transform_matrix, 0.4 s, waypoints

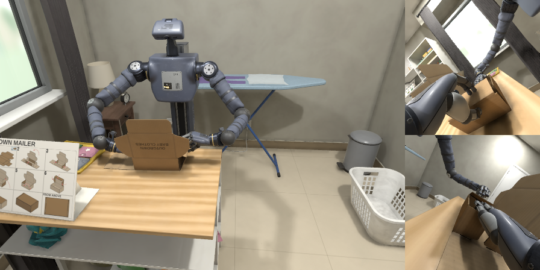R 498 -100 13, -14 54 -83, 2 84 54, 28, tips 49 106 74, 26 143 97, 4 153 102, -17 145 98, -41 125 81. L 497 140 85, 4 -72 -69, -4 69 -72, 38, tips 15 -20 124, 24 -73 125, 7 -73 125, -10 -40 66, -22 -39 59. Base. Camera 1597 385 745, -87 -13 -47, -12 99 -3
right matrix: -0.990 0.016 -0.141 0.498 -0.063 0.841 0.538 -0.100 0.127 0.541 -0.831 0.013; gripper: 0.028; thumb: 0.049 0.106 0.074; index: 0.026 0.143 0.097; middle: 0.004 0.153 0.102; ring: -0.017 0.145 0.098; little: -0.041 0.125 0.081
left matrix: -0.999 -0.036 0.037 0.497 -0.052 0.692 -0.720 0.140 0.000 -0.721 -0.693 0.085; gripper: 0.038; thumb: 0.015 -0.020 0.124; index: 0.024 -0.073 0.125; middle: 0.007 -0.073 0.125; ring: -0.010 -0.040 0.066; little: -0.022 -0.039 0.059
base: 0.000 0.000 0.000

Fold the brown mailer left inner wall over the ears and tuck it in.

right matrix: -0.990 0.011 -0.137 0.495 -0.064 0.843 0.534 -0.101 0.122 0.538 -0.834 0.002; gripper: 0.030; thumb: 0.052 0.104 0.076; ring: -0.018 0.145 0.098; little: -0.041 0.123 0.085
left matrix: -0.999 -0.045 0.027 0.499 -0.052 0.822 -0.566 0.114 0.003 -0.567 -0.824 0.081; gripper: 0.035; thumb: 0.015 -0.022 0.124; middle: 0.006 -0.072 0.125; little: -0.021 -0.039 0.059
